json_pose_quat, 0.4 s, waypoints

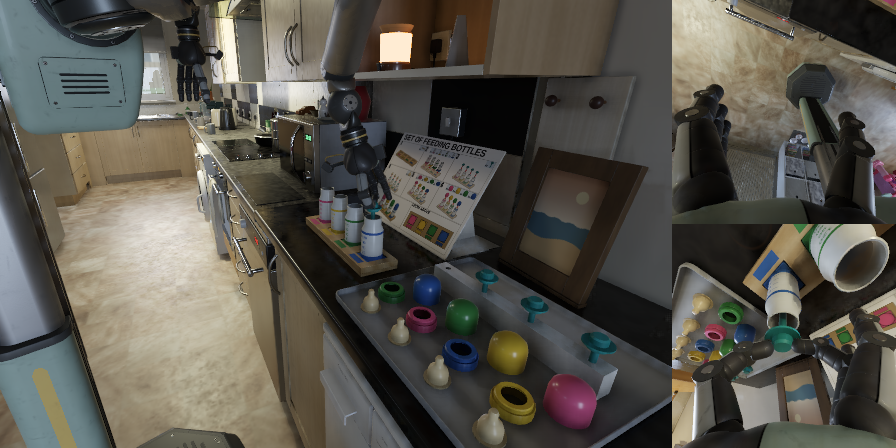R 544 -248 1068, 16 -28 -95, 82 57 -3, 18, tips 0 -20 129, 23 79 145, 0 15 130, -23 78 145. L 365 320 1299, 0 1 -100, 0 -100 -1, 126, tips 0 76 145, 23 -74 147, 0 -74 147, -23 -74 147. Base. Camera -18 -794 1331, 59 72 -37, 77 -63 0
{"right": {"position": [0.544, -0.248, 1.068], "rotation": [0.137, 0.457, 0.874, -0.087], "gripper": 0.018, "thumb": [0.000, -0.020, 0.129], "index": [0.023, 0.079, 0.145], "middle": [0.000, 0.015, 0.130], "ring": [-0.023, 0.078, 0.145]}, "left": {"position": [0.365, 0.320, 1.299], "rotation": [0.003, -1.000, 0.000, -0.001], "gripper": 0.126, "thumb": [0.000, 0.076, 0.145], "index": [0.023, -0.074, 0.147], "middle": [0.000, -0.074, 0.147], "ring": [-0.023, -0.074, 0.147]}, "base": [0.000, 0.000, 0.000]}

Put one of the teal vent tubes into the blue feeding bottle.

{"right": {"position": [0.544, -0.247, 1.059], "rotation": [0.139, 0.456, 0.875, -0.085], "gripper": 0.003, "thumb": [0.000, -0.015, 0.126], "index": [0.023, 0.078, 0.145], "middle": [0.000, 0.008, 0.127], "ring": [-0.023, 0.079, 0.145]}, "left": {"position": [0.364, 0.320, 1.299]}}
